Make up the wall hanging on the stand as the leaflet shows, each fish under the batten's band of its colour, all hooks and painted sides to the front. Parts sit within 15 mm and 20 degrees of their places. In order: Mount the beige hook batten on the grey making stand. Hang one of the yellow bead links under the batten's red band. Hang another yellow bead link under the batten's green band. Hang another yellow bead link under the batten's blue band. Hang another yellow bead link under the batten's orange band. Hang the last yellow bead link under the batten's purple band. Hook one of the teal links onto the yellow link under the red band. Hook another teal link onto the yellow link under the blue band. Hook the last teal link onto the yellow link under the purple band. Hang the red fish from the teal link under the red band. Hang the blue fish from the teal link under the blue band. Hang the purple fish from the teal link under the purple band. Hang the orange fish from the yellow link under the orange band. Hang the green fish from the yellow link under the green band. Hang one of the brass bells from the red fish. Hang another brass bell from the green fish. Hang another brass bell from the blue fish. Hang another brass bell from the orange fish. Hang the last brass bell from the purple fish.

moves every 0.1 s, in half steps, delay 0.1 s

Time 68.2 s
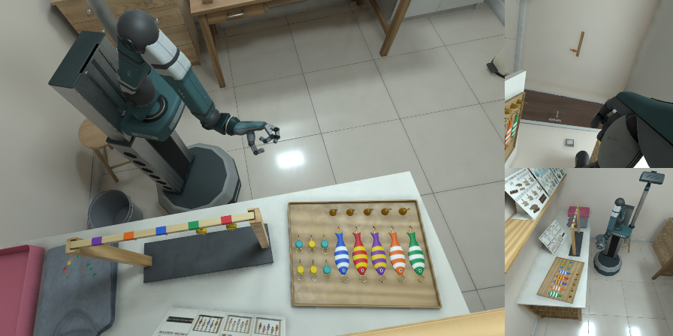C566 R498711365555533424581458541025t516519607i517574607m506543574e418619401

R500500500 B500500557
B500500550
R500500500 B500500543
B500500535
R500500498 B500500527
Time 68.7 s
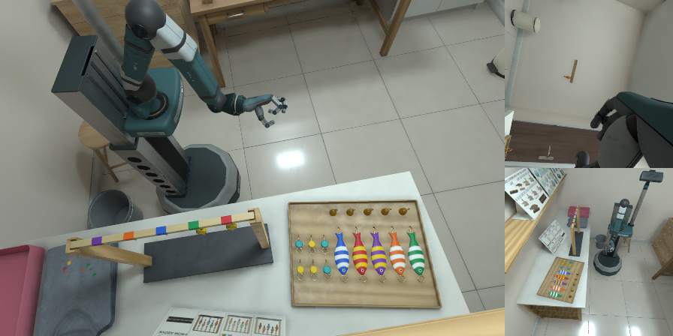C566 R506711392569533436572458556025t516519607i517574607m506543574e420618412

B500500519
B500500511
R500500498 B502500503
B511500499
B524500497
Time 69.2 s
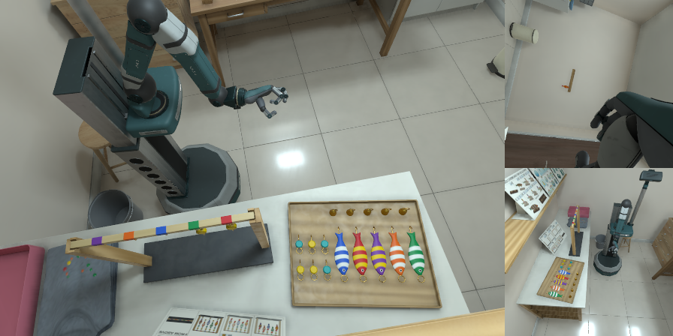C566 R507711401573533441568458560025t516519607i517574607m506543574e421619416

B537500496
B548500494
B557500494
B562500494
B564499493
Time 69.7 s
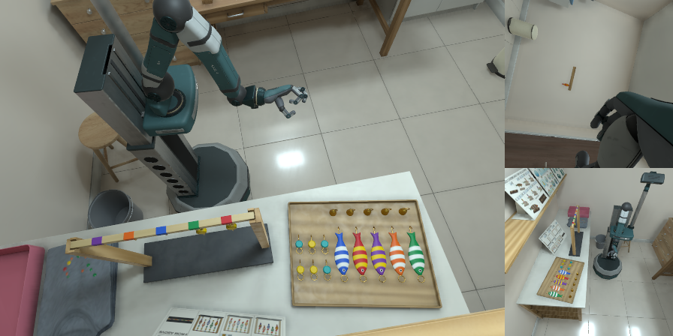C566 R528711400572533439569458559025t516519607i517574607m506543574e442619416

R500500500 B564499492
B560500495
B553500497
B544500495
B532500496
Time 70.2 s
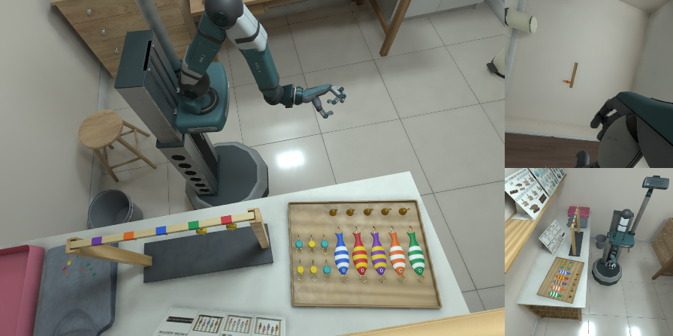C566 R560712398571533438570459558025t516519607i517574607m506543574e474619416

B519500498
hold
hold
hold
hold
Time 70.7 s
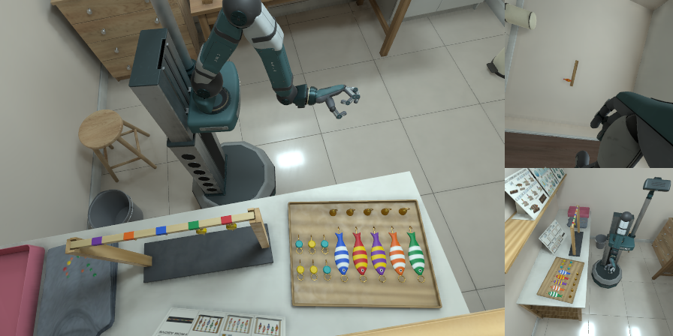C566 R568711396570533437571458557025t516519607i517574607m506543574e483619415

hold
hold
R504506478502504504500t501502500i500498501
R513516452506510508500t500501500i500498500
R517524426510516512500t500502500
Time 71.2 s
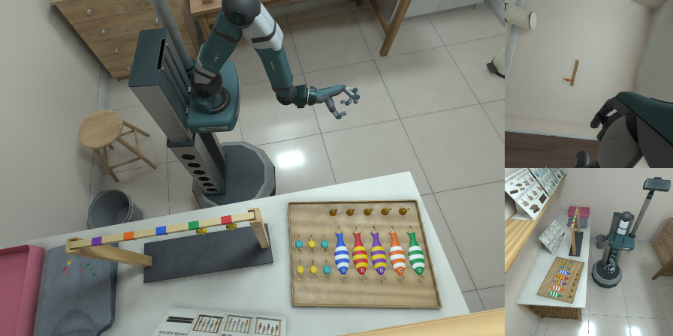C566 R569712395569534437572459556024t516520607i517574607m506543574e483619415

R518528410512520516500t500503499i500497499m500500499
R514530400514522516500t500499500i500500501m500500501
R510530394514522516500t500499500i500501500m500500501
R506532392516524516500t500499500i500501500
R502532390516524516500
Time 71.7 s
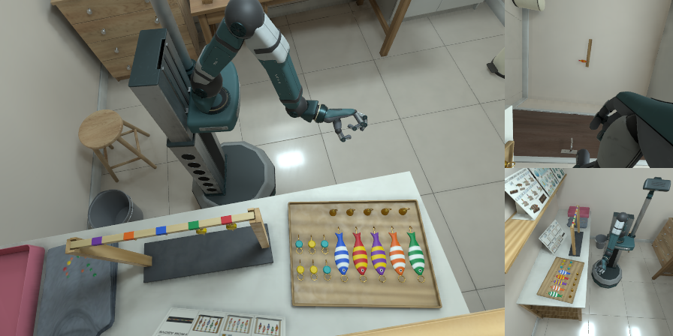C566 R572719375555548431584463540021t516521606i517572608m506543574e485621407

R496530390516524514500
R492530390516524512500
R488530392516524512500
R484530392516524512500
R480530390516524512500
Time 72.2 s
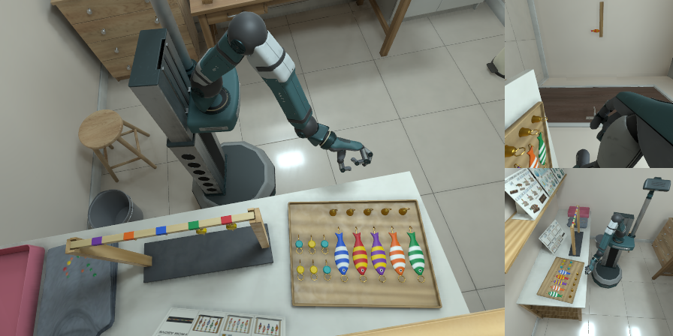C566 R570729344531565431595471514022t516521606i517572607m506543575e486625396

R476530392516524512500
R470528393516522510500
R466526393516524508500
R462528395516524508500
R460530395516522508500
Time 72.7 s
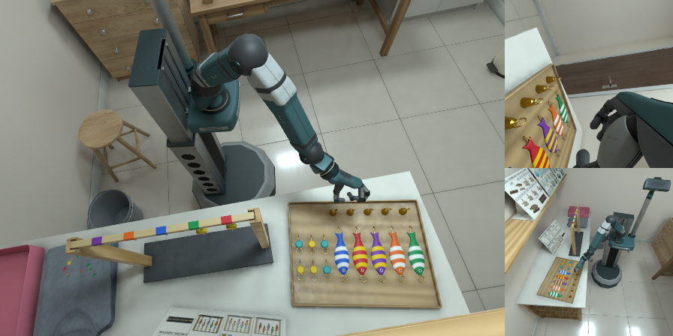C566 R563737319512576436597479492022t516521606i517572607m506543575e486631384

R456528399516522508500
R454526403516522506500
R455524415512520506500
R461524429510516504500
R467518445508512504500
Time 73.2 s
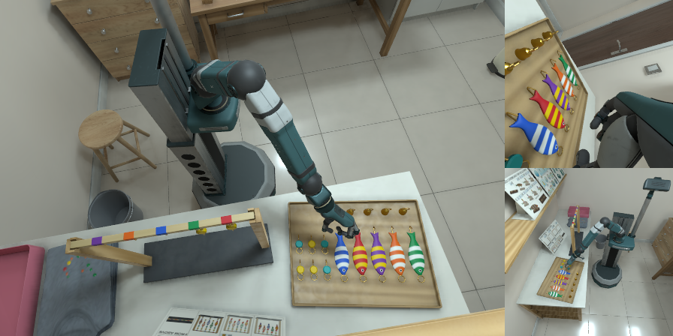C566 R549745291493586449594489468022t516521606i517572607m506543575e484639371

R475512460506510502500
R484506478
hold
R498500498500500500500
hold
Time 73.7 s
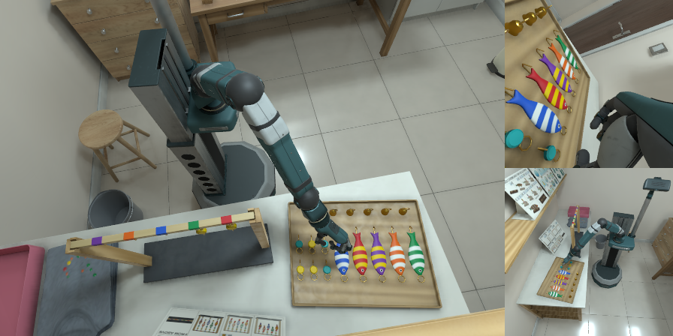C566 R544748283488588454592492461022t516521606i517572607m506543575e483643367

hold
R492510486504504502500
R481522470506508502500
R469534453510512502500
R463538447510514504500
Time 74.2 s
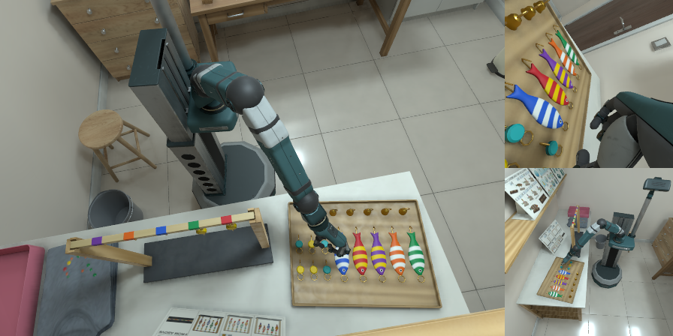C566 R541751280486589457591494458022t516521606i517572607m506543575e483645365

R463540449510514504500
R469540457508512502500
R478536472506508502500
R488530486
R494518494
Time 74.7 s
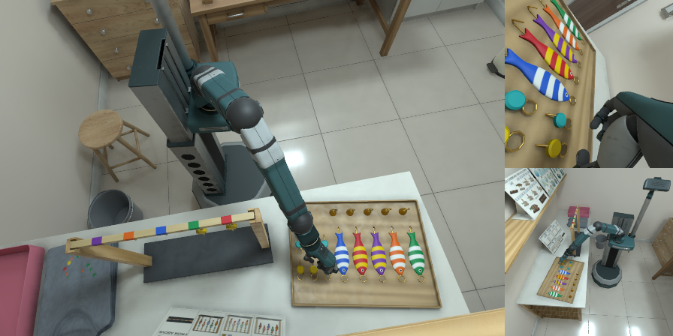C566 R533761269480592466586500449022t516521606i517572607m506543575e481655356

hold
hold
hold
R498520496500502500500
R496542490
